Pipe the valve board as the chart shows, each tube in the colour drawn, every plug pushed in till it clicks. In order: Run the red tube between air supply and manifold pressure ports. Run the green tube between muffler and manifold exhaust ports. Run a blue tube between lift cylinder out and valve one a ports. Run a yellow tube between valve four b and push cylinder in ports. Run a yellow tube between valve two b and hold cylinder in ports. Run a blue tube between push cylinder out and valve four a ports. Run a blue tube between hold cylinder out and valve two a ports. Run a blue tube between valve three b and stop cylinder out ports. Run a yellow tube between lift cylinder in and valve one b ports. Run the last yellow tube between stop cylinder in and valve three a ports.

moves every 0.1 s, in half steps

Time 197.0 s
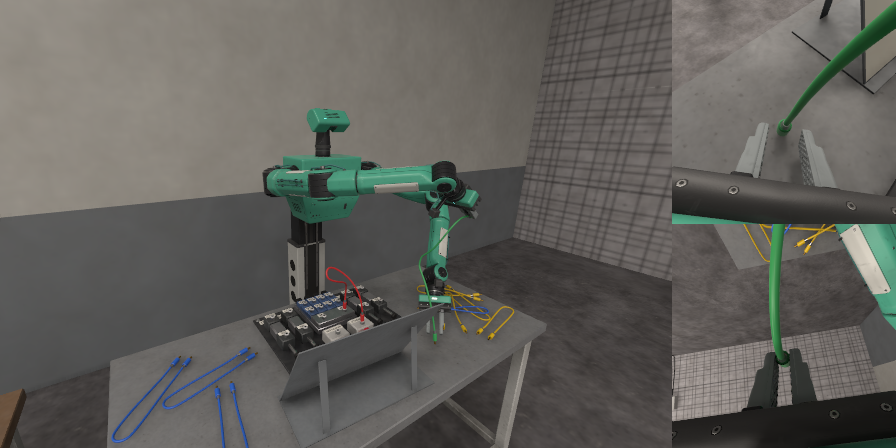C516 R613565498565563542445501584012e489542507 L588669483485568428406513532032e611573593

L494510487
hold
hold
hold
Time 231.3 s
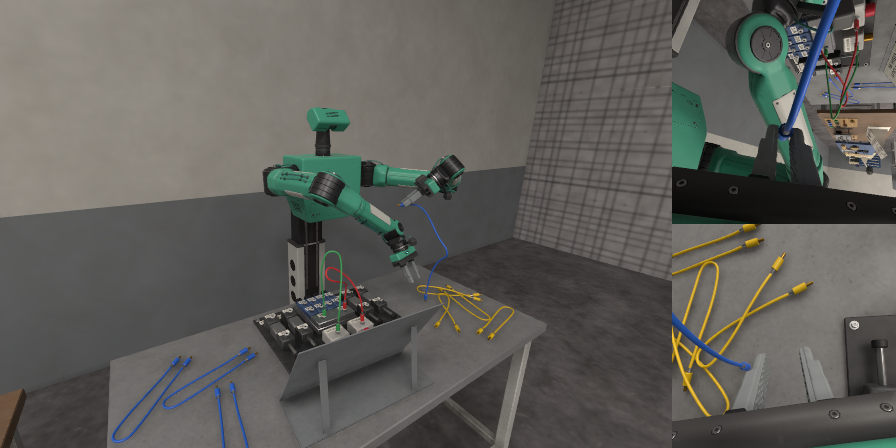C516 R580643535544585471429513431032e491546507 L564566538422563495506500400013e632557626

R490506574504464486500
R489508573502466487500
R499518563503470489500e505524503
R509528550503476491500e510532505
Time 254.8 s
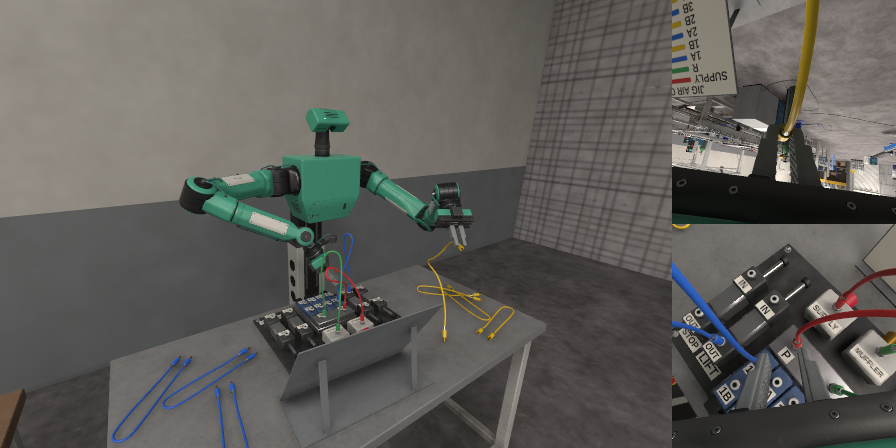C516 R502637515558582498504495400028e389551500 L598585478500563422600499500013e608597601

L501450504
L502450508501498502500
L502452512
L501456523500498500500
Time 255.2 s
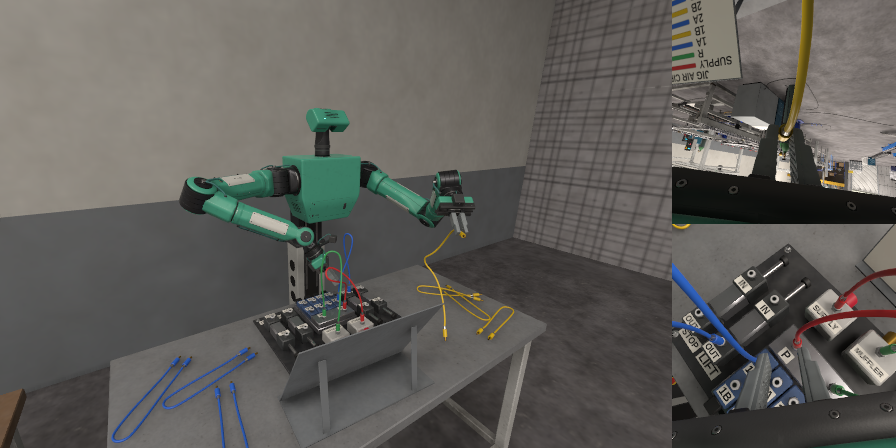C516 R502637515558582498504495400028e389551500 L598575479501563423600500501013e609591599

L502462533
L505468542500498500500
L505472544500496500500e511502515
L504476541
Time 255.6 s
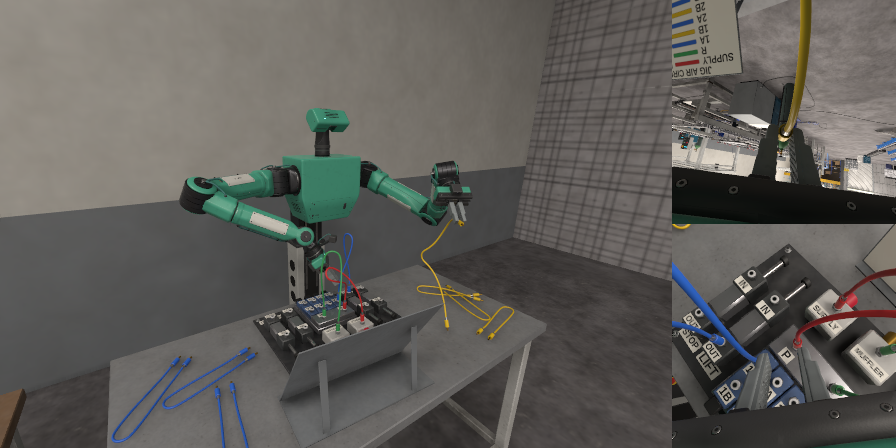C516 R502637515558582498504495400028e388551500 L599569487503563422600500503013e612590602

L503476535
L501482531
L501488535500498500500
L502494541
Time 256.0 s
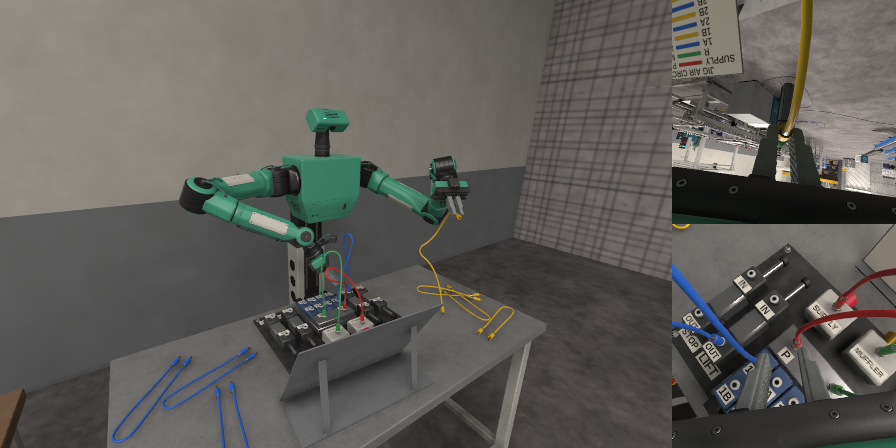C516 R502637515558582498504495400028e388551500 L599565494504563422600500504013e615590605

L505496542500498500500
L505498536501498502500
L502498527
L498498515500500500500
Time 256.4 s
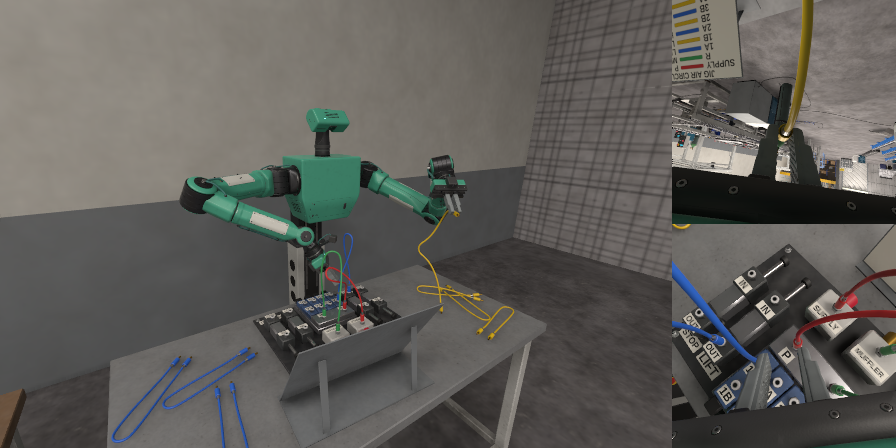C516 R502637516558582498504495400028e389551500 L600565500504563422600500505013e617591610

hold
hold
hold
hold
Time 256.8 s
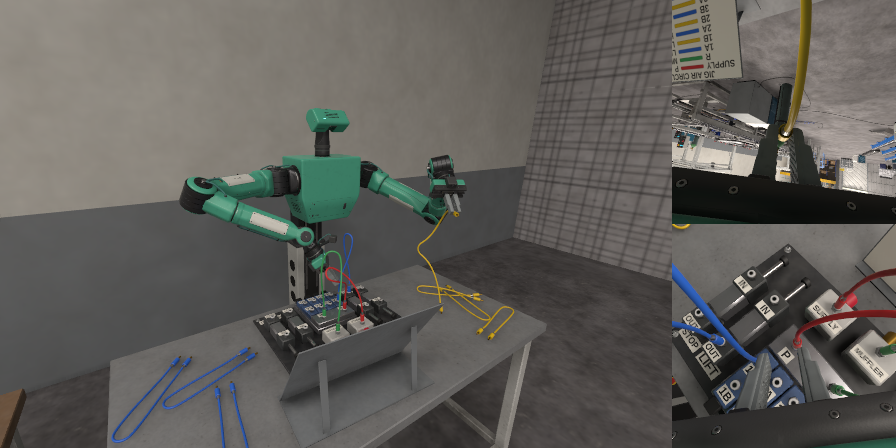C516 R502637515558582498504495400028e389551500 L599565500504563422600500505013e617591610

R505478509503504501504
R509456514507510502500e511474496
R515434521509516503500
R518416526509520503500
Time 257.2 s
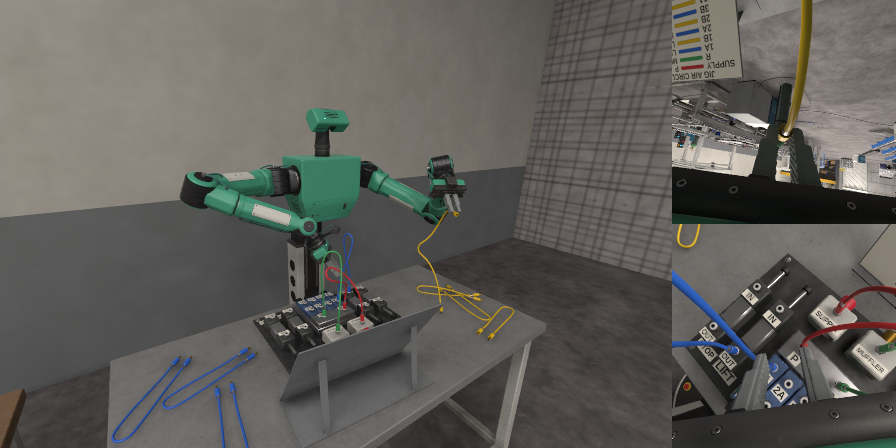C516 R504626518556583497495500400032e390547499 L599565500504563422600500505013e617591610

R521406527512524505500
R522402529514524504500
R522400531514524504500e528446495
R524402530514524504500e532440496
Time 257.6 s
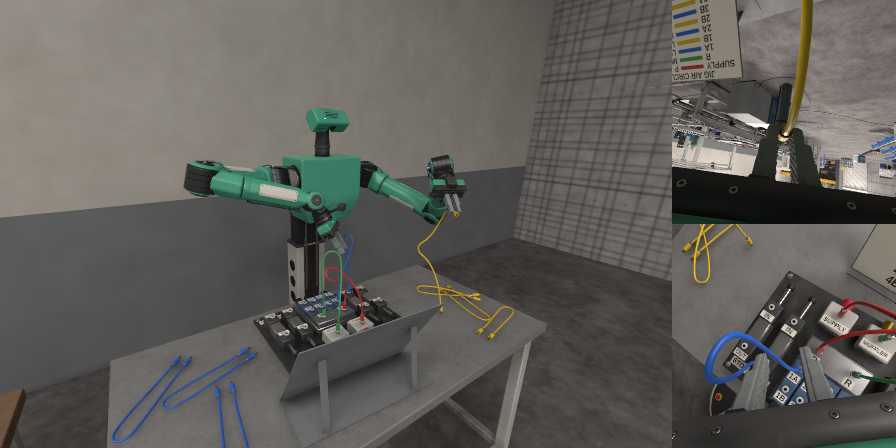C516 R509605524553585496476510403032e393537499 L599565500504563422600500505013e617591610

R535418544516526503500e556440491
R545442557516528505500
R559480568515524508500
R570514568511516507500
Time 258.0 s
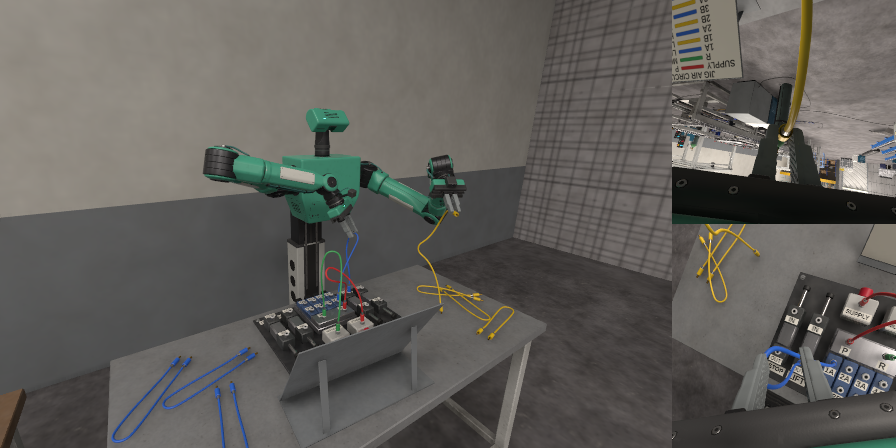C516 R520596536548588496458519411032e411526496 L599565501504563422600500505013e617591610

R580534561506504505500e645494482
R584540549499496503500e639504490
R587544542496490501500e631514497
R586544540494486502500
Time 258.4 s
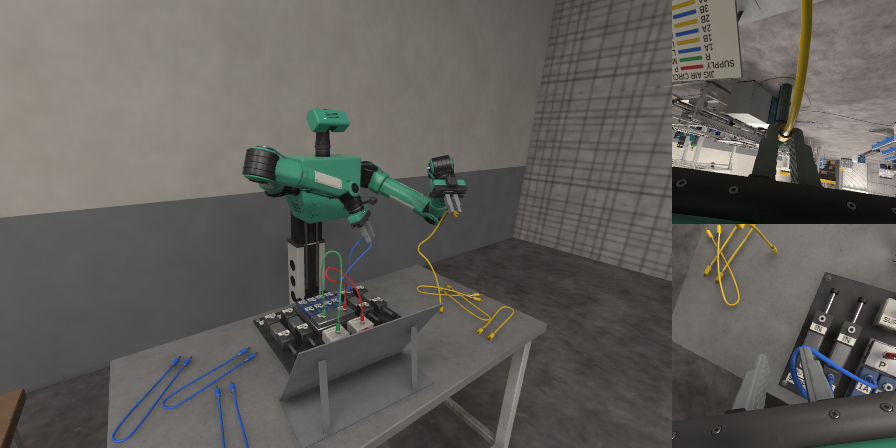C516 R538605546546589497461517410032e441526493 L600565501504563422600500505013e617591610

R587544538494486500500
R587546538494486500500
R587546536492484500500
R587544536490484501500e604524532
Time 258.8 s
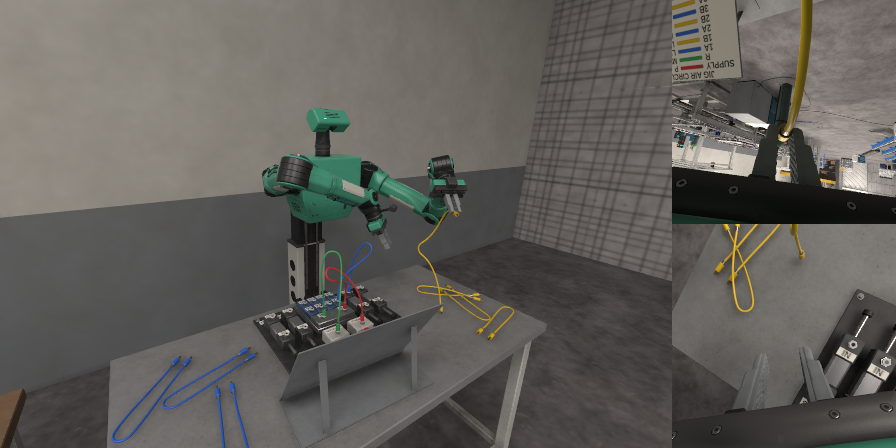C516 R558615554545589497471511405032e466532497 L600565501504563422600500505013e617591610

R587544536490482501500e600524538
R587544536489478499500e590528539
R586546534487476500500
R585544532485474500500
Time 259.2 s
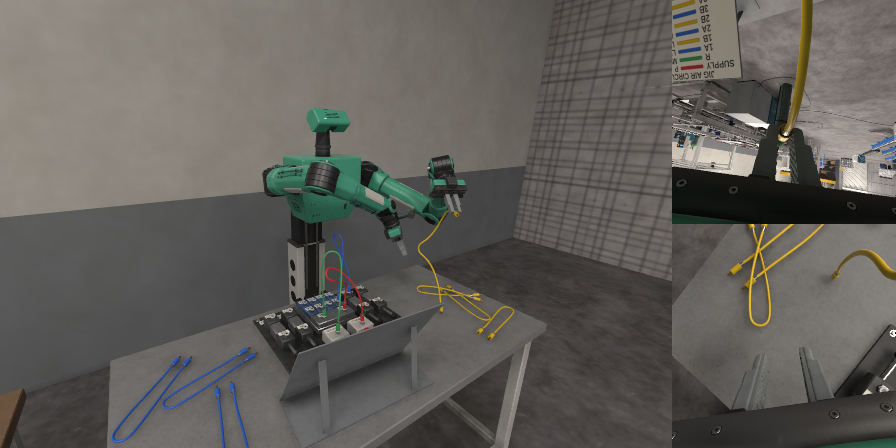C516 R577625562544590497486503401032e488537506 L600565501504563422600500505013e617591610

R588544533485472500500
R588544533485472500500
R586544534484472501500 L496498501
R583544531484474501500
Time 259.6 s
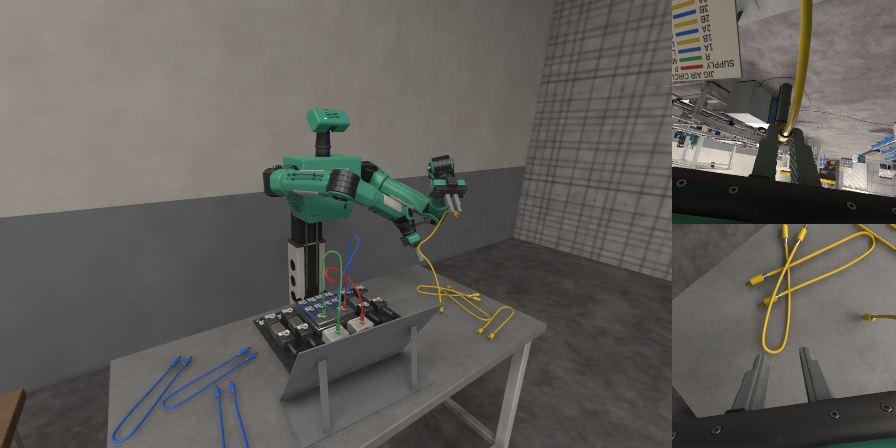C516 R597635570543590496507492401032e505544519 L600565501504563422600500505013e617591610

R575548525487478500500
R561552514491484499500e538562542
R541546504495490497500e517572522
R522536495e505558509
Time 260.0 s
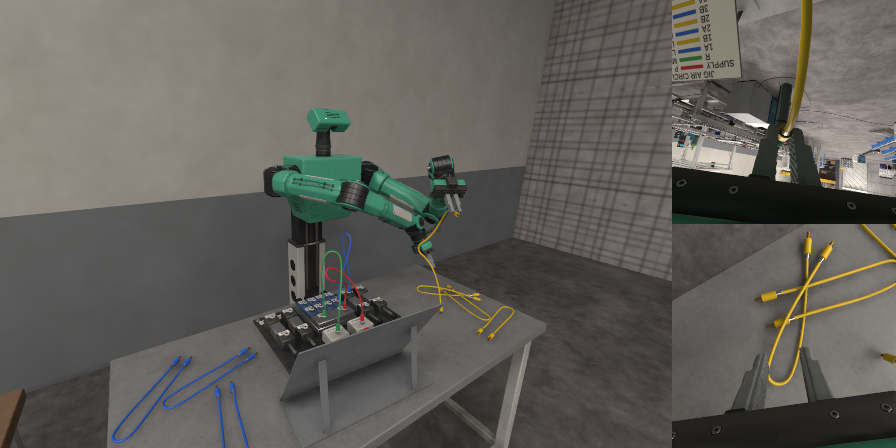C516 R609646573543590496517487402032e514556529 L600565501504563422600500505013e617591610

R506520494
R499506496
hold
R497498499
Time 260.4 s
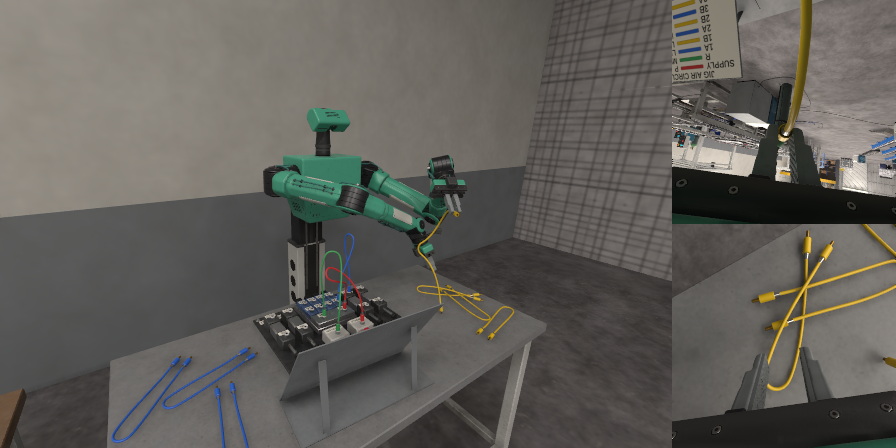C516 R610648572544590495517487402032e514560530 L600565501504563422600500505013e617591611

hold
hold
R495498497
R493498498
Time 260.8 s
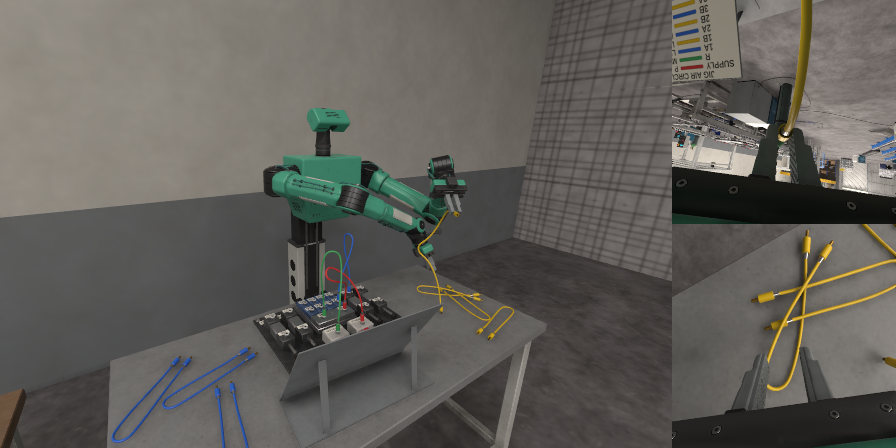C516 R609648572544590495517487402032e514560530 L600566501504563422600500505013e617591611

hold
R496498499
hold
hold
R489496493499508498500
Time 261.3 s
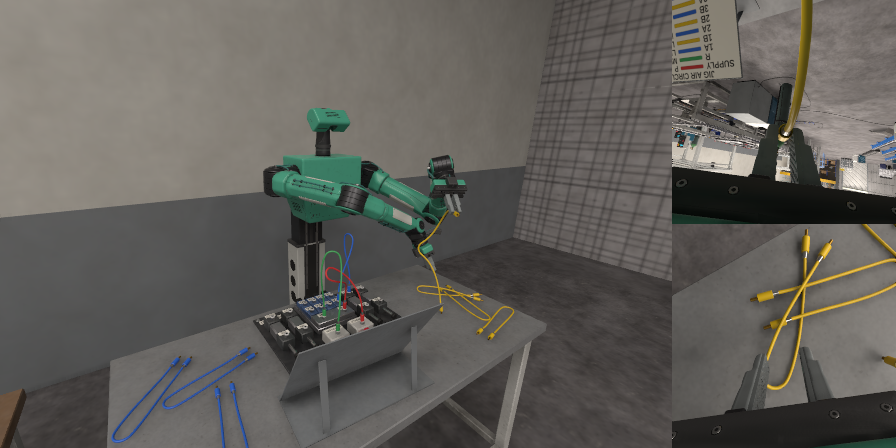C516 R609648572544590495517487402032e514560529 L600565501504563422600500505013e617591611

R480496483499516496500
R471496474497522497500
R465498467496528495500
R463498461498532492500
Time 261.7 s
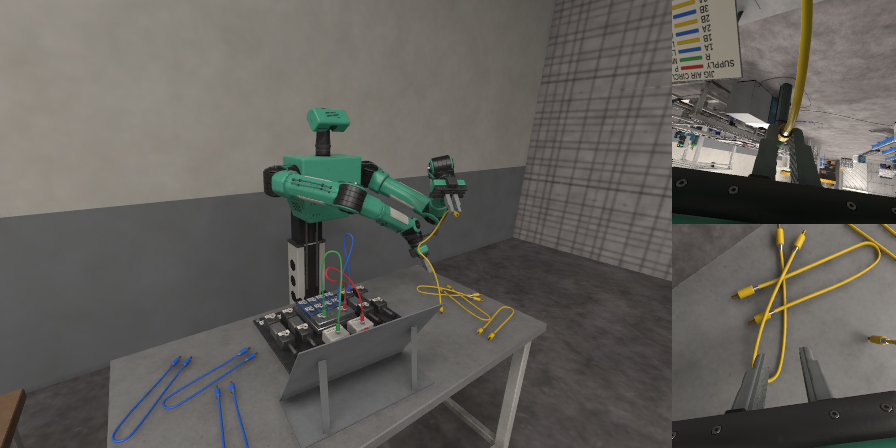C516 R604648566545588486501484401032e511558526 L600565501504563422600500505013e617591610

R460496460499534490500
R463496461498534488500
R465496463498534488500
R469498468500534485500
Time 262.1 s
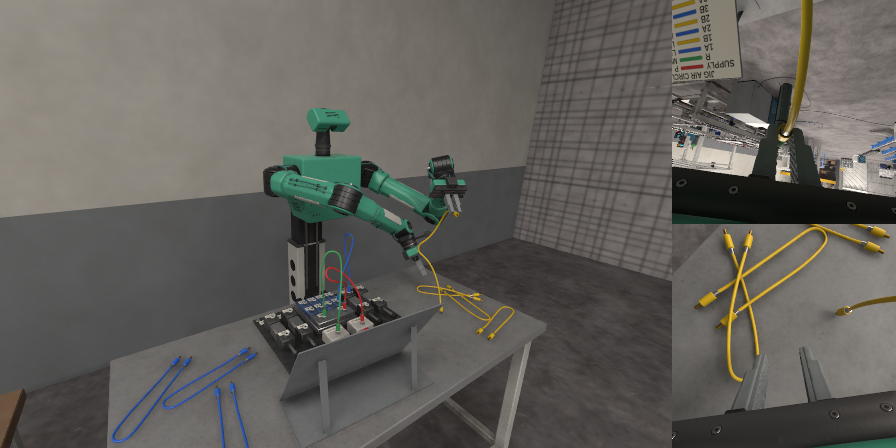C516 R597647558547584474474485405032e507558521 L600565501504563422600500505013e617591611

R475498472500534485500
R482498474502532485500
R489498478501532483500
R492498480503532482500
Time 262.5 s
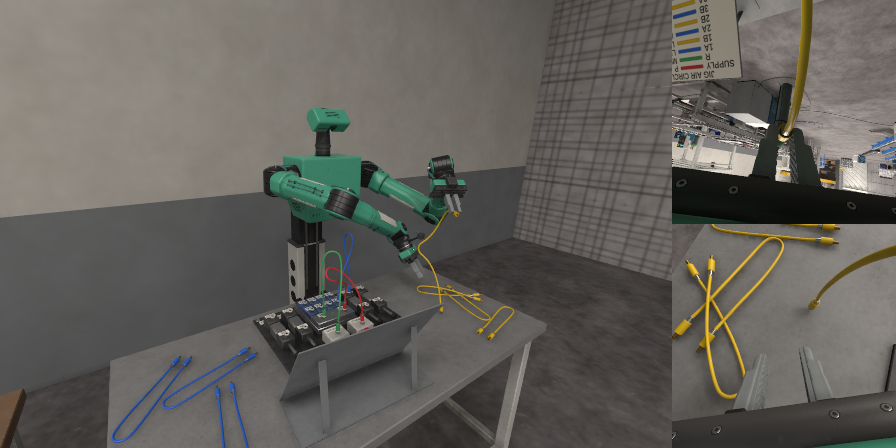C516 R593647552549579463450490414032e504562518 L600565501504563422600500505013e617591611

R492498482503532482500
R492498480503532482500
R490498482504530480500
R491498484504530480500
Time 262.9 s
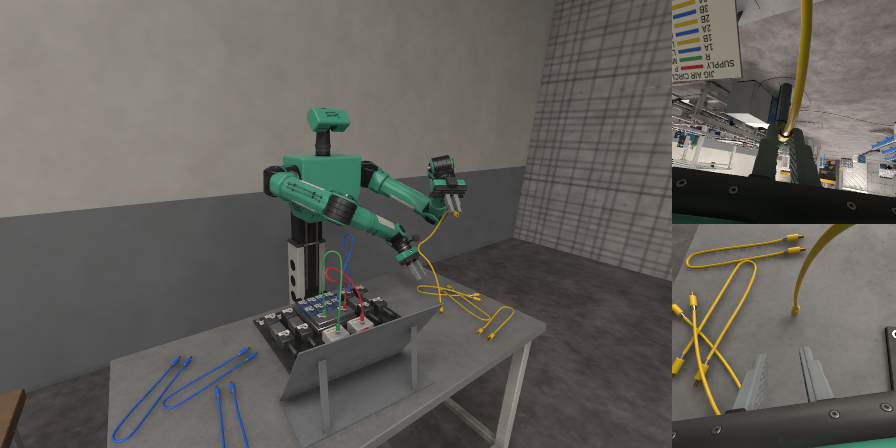C516 R592647548550573453431501428032e503567517 L600565501504563422600500505013e617591611

R493500483505530482500
R501510477505526484500
R510520472502520487500
R514526472502510493500
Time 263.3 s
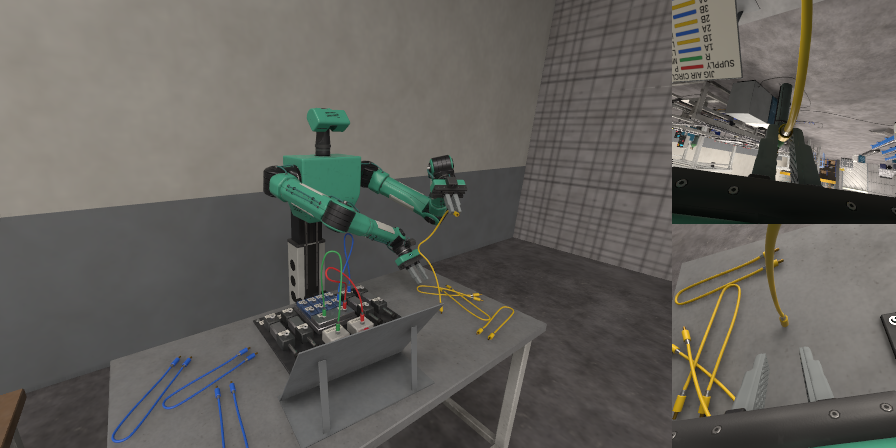C516 R592650543548569446419512443032e502573518 L600565501504563422600500505013e617591611

R514524479
R508514487
hold
hold
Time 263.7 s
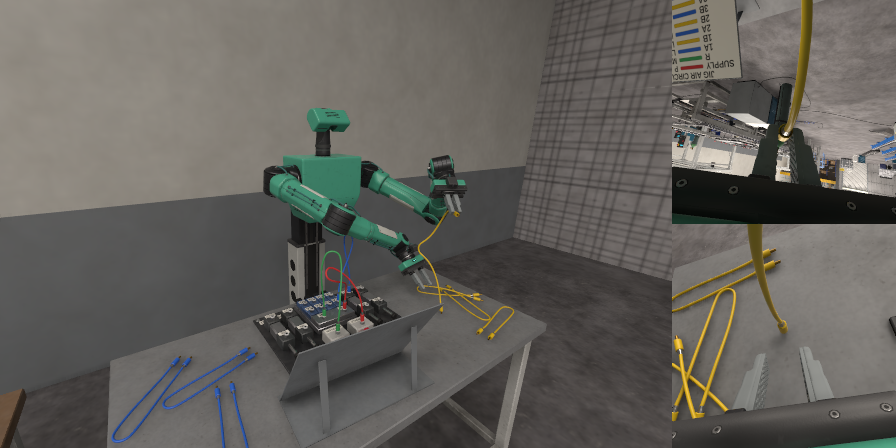C516 R595654539548569446418513444032e502575519 L600565501504563422600500505013e617591611

hold
hold
hold
R506510492
R515522481498502501500
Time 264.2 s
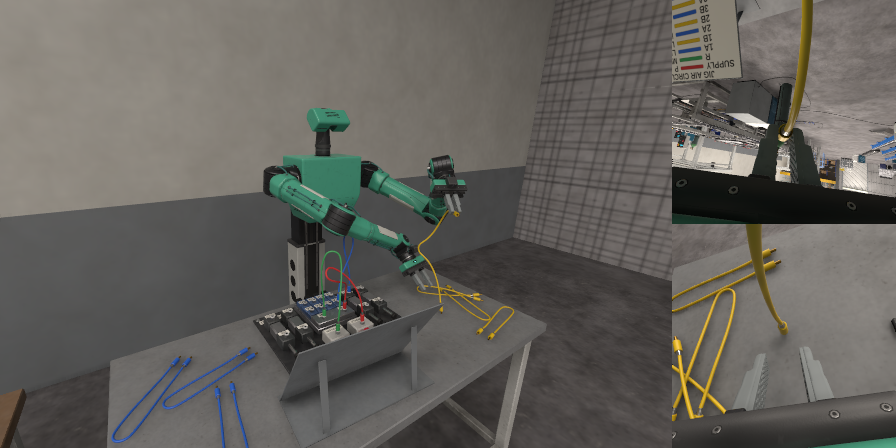C516 R596655538548569446418513444032e502576519 L600565501504563422600500505013e617591611

R525532471
R529538466
R526536469
R521530473
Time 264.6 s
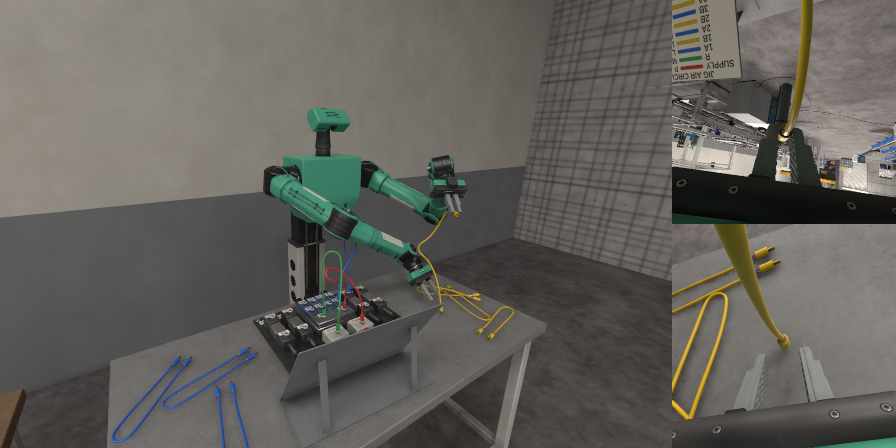C516 R603663531547569445418512444032e504581523 L600566501504563422600500505013e617591611

R519528475
R518526478
R516524483
R512518484
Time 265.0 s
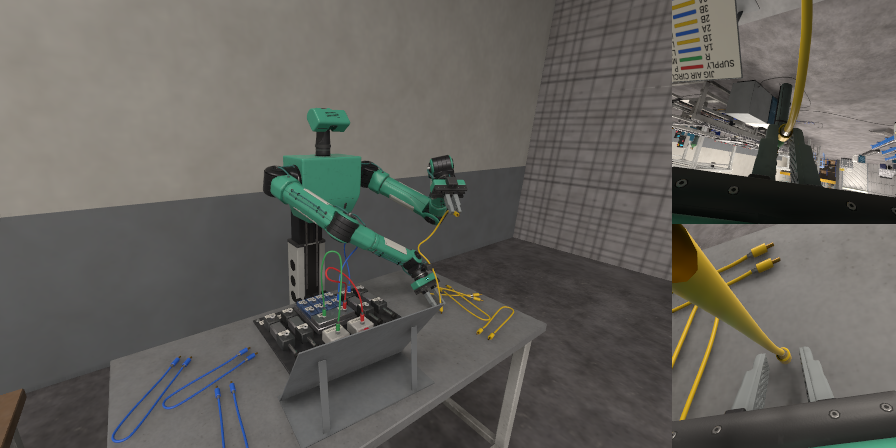C516 R607669526548569445418512444032e505585526 L600565501504563422600500505013e617591611

R505508490
R499502498
hold
hold
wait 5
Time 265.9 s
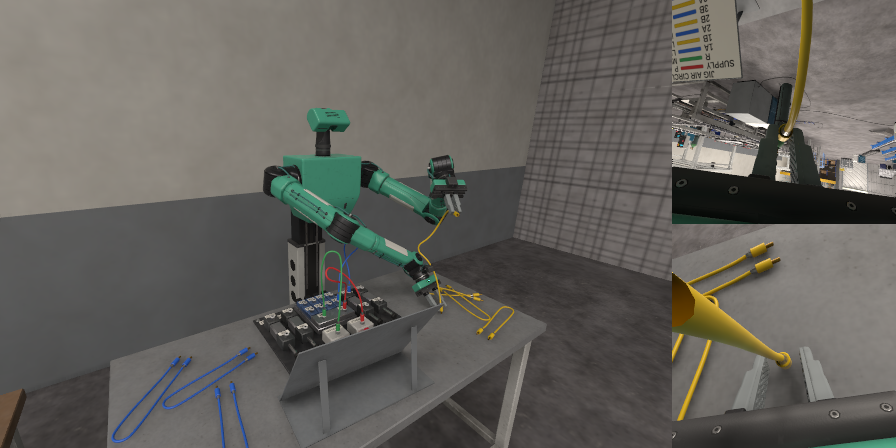C516 R607670525548569445418512444032e506586527 L600565501504563422600500505013e617591611

R495494506
R492494507
R493494504
hold
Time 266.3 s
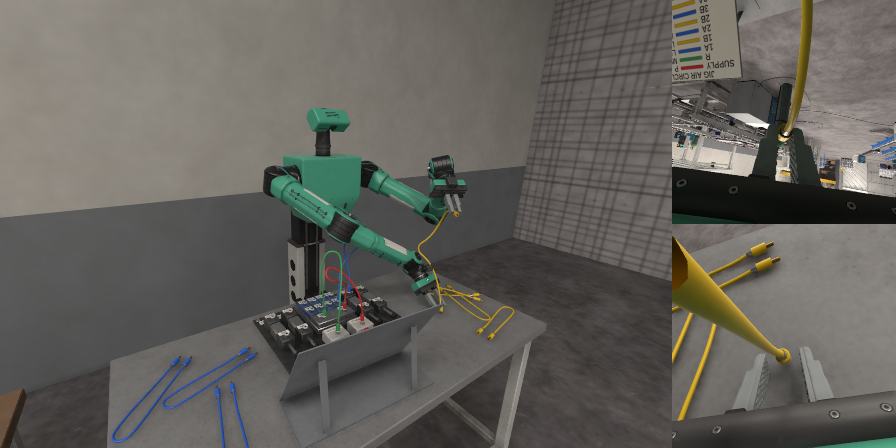C516 R607670526548569445418512444032e506585527 L600565501504563422600500505013e617591611

hold
hold
R496498501500500500468
hold
hold
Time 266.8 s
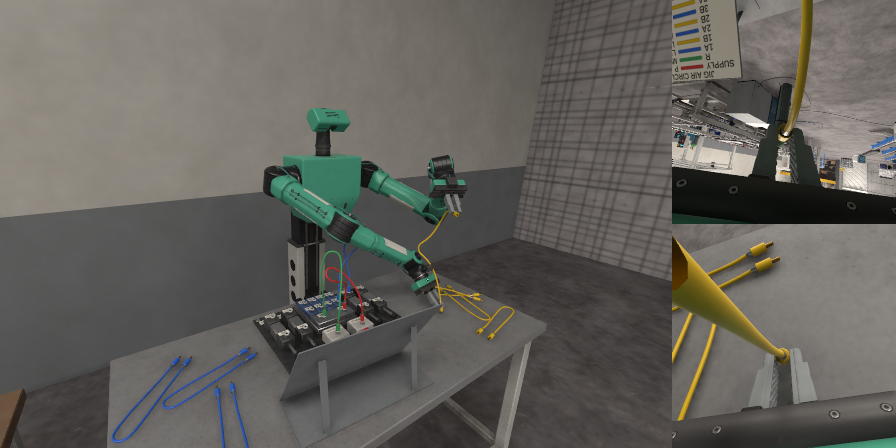C516 R607670526548569445418512444012e506585527 L600565501504563422600500505013e617591611

R498498501
hold
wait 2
R491484505500502500500 L492500502498504494500
R487470511501504502500 L487502504496510489500
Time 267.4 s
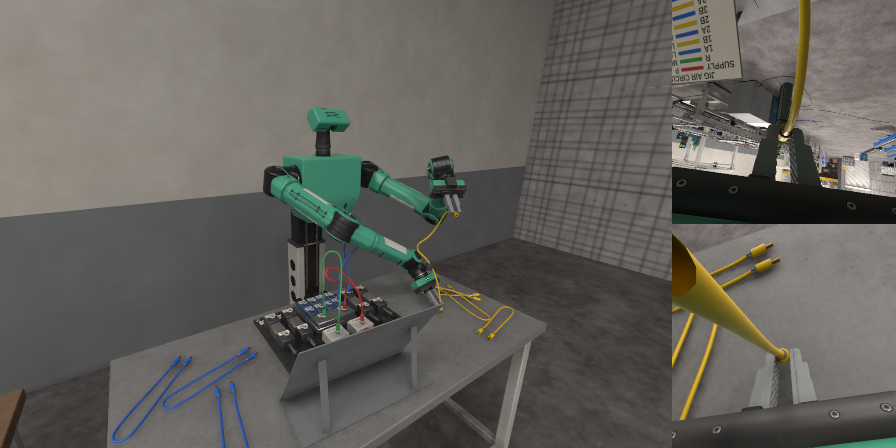C516 R606668527547569445417512445012e506585526 L599566501504562422600498503013e617591611

R481454514502508506500 L480504504493518483500
R478442517502510508500 L476504505492522480500
R473432521502510508500 L474504504490524476500
R469426522500510508500 L473502500490526476500
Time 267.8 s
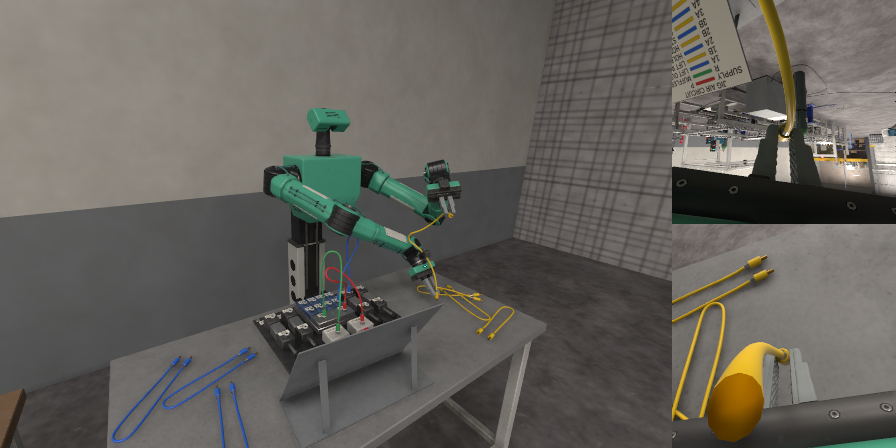C516 R601655531540572443413509451012e506577523 L595567502500557418597481487013e619593615

R464424518500510508500 L470502499492528475500
R460424513502512508500 L473502500492528473500
R454428506504510507500e483464474 L473502502490526474500
R448430502504508505500e473466467 L471504503490526476500
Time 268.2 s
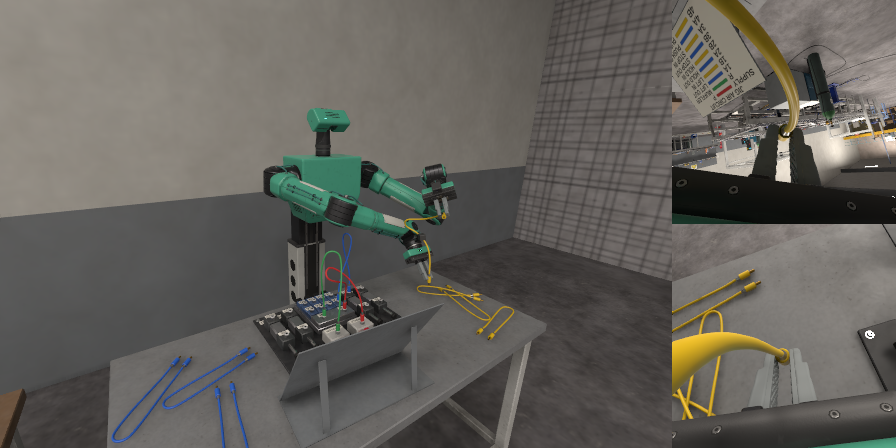C516 R593640534532575442410505457012e503568518 L590568501493552415588462470013e620594618

R441436493503506503500 L471502501492528475500
R437438486503506503500 L471500501492528475500
R433444481503506503500 L471502501490526476500
R433446479 L471504501490526476500
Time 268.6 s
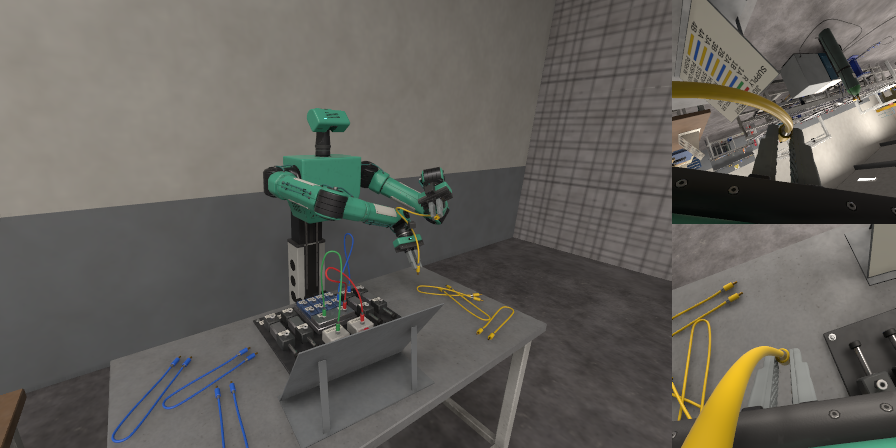C516 R580627531528577443408504460012e495559510 L584569501485548414572445457013e621594620

R435446480503504501500 L471504503490526474500
R435446480503506503500 L471502503490528474500
R433446479503506503500 L470504503492528475500
R433446479503504501500 L465504503492528475500
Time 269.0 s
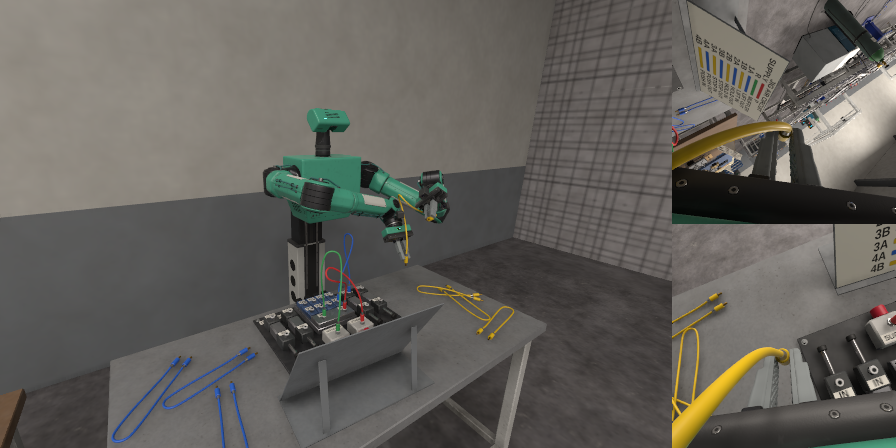C516 R566616527526578443407504463012e484551502 L579570502476546414550430449013e622593622

R433448479503504501500 L459506504490528476500
R433446479503504501500 L457506503490526476500
R432448477505504503500 L456508505492526475500e495504491
R432450475 L453508504492528475500
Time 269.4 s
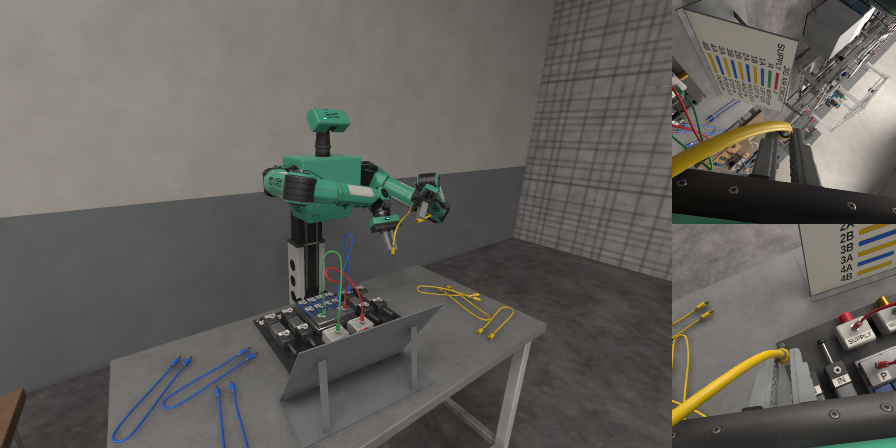C516 R552605522523580445406504465012e470544496 L570572502467546417525420446013e622592621

R432454475503502501500 L451510505490528476500
R430456476503502501500 L451510505490528476500
R429458474504502501500 L452510507490528476500
R430462472505502503500 L454508506490528476500
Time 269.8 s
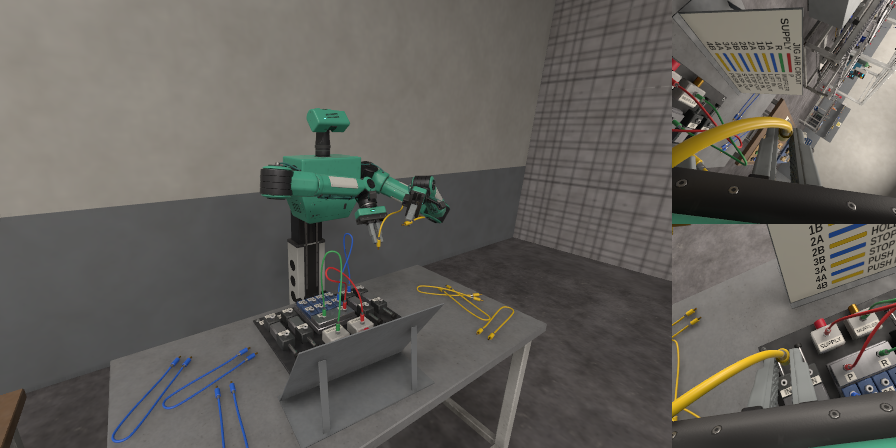C516 R537596516522582447406504466012e453538492 L560575503459546422499414450013e622592619

R430466470 L452510507492528475500
R427466468503500501500 L452510507492528475500
R427466468504500501500 L450514509490528476500
R427468468 L447514510490528476500
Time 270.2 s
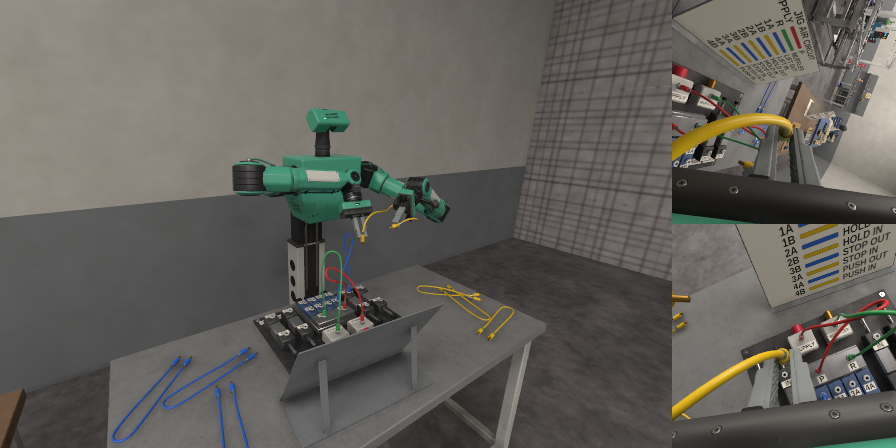C516 R522589509522583449406504466012e433536491 L550578504452550428473413459013e621590615

R430468470503502501500 L443514512492528475500
R430468470504500501500 L443516513492528475500
R429468468504500501500 L442518514490526476500
R429470468503500501500 L438520515490526476500
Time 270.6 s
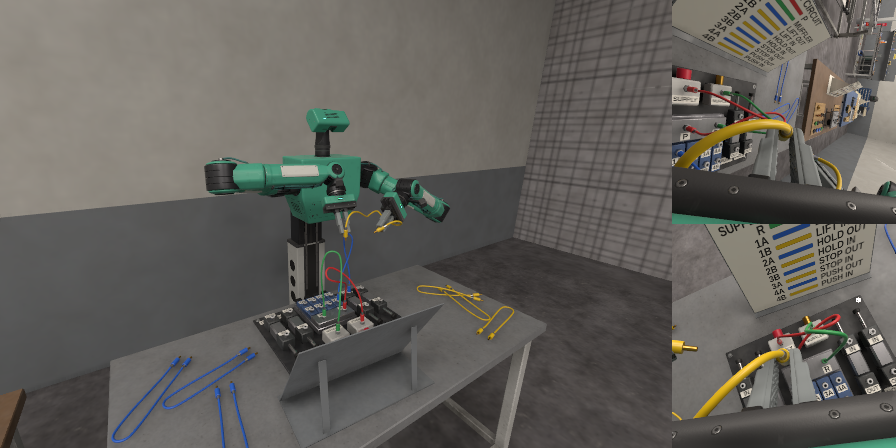C516 R506583502521585451406505466012e411536493 L537582506447554435450418472013e618589610

R430482465503498501500 L438518515490526476500
R432498463503494501500 L440520517492528475500
R437516459503490501500 L440520517492528475500
R445532458500484500500 L440520515490528476500
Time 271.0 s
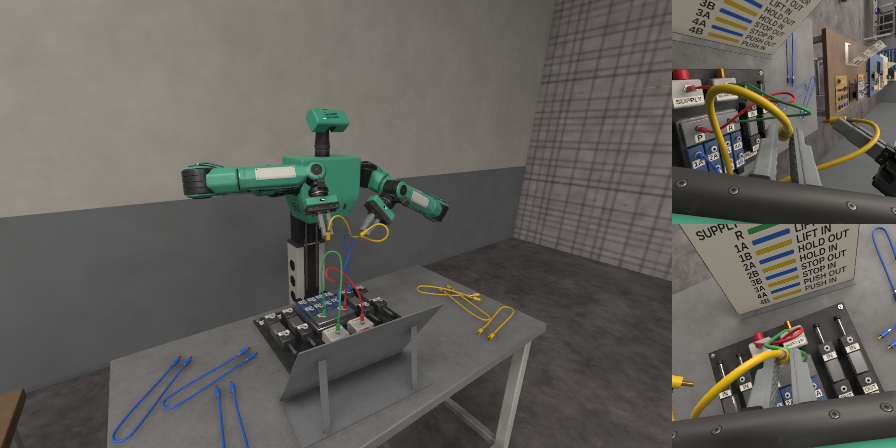C516 R492584493524586454408504461012e391540500 L524586509445560442431428490013e615587604

R452542461497480497500 L442520514490526476500
R460546466494476495500 L442520516490526476500
R466550471494472494500 L440518517490526476500
R469554476493472492500 L440520517492526475500
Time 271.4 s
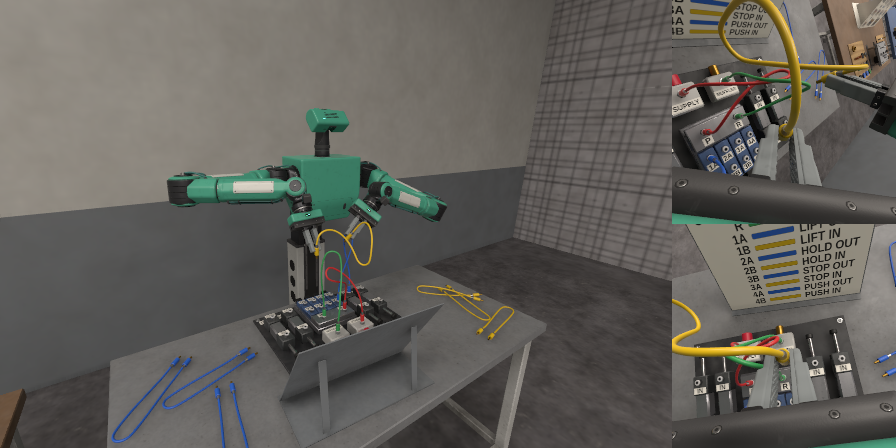C516 R483595485535583457417506444012e373549509 L511591512446567449419442509013e610584596

R471560480494472494500 L438524517492528473500
R474564485492472496500 L435528518492528473500
R480572490492472496500 L433532519492526475500
R484576495495474497500 L431536520492526475500
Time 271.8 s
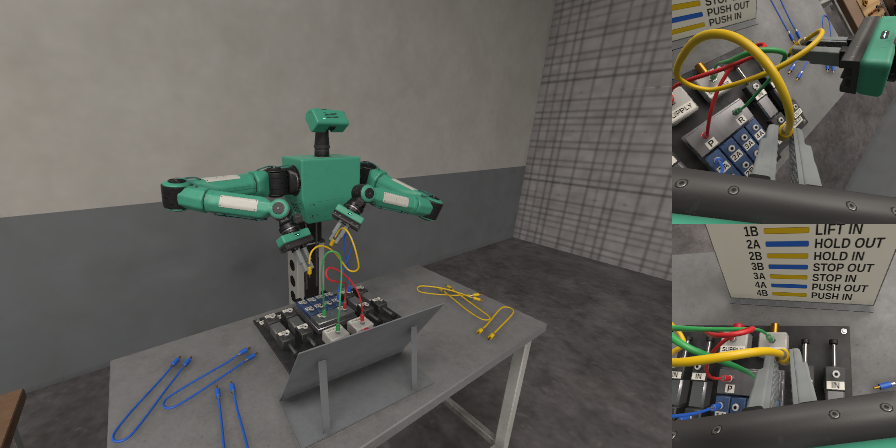C516 R478610481546580461431505428012e363554518 L496598515450574456414459529013e602580587

R485578500496474499500 L427540521492526473500
R489578504496474499500e493506504 L425544521490526474500
R489580504496476499500e500504500 L431554520488526476500
R488578502494476500500 L438566517487526477500
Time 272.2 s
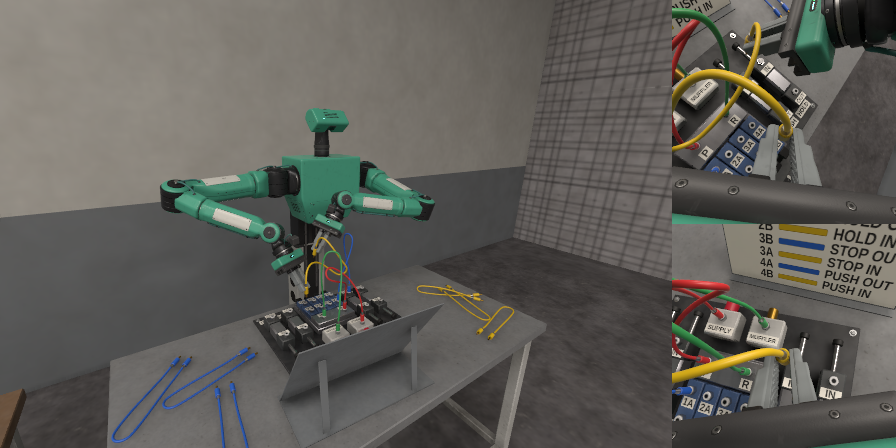C516 R475628480553578468446502416012e361556520 L481610518456580459415479549013e591578577

R490580503496480501500 L450580516484526482500e459528483
R493576504498484501500 L462592514483526484500e472542496
R499568504498490501500 L474600512480524490500
R499558504 L482602510481522491500
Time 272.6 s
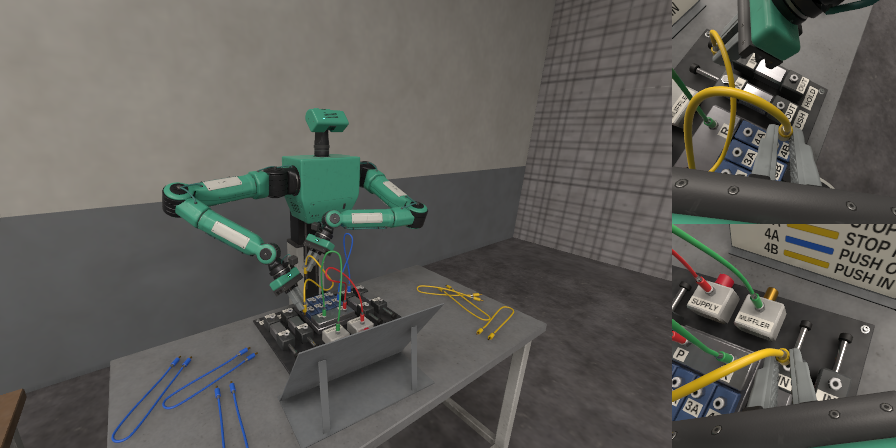C516 R474644480556578472455500411012e363559518 L473630520457579457425495566013e584586575

R499542504 L488596508486516496500
R499528504 L494586506493508498500
R499514504 L497568505497504499500
L499546504
